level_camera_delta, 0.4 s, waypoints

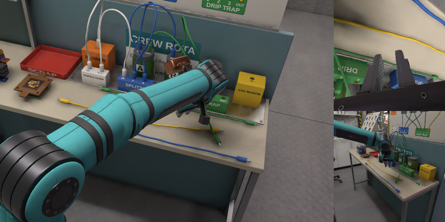R 107 766 853, -22 90 37, -87 0 -50, 20. Camera 860, 5 67 74, 100 -7 0

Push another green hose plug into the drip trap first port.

R623541459443517473500
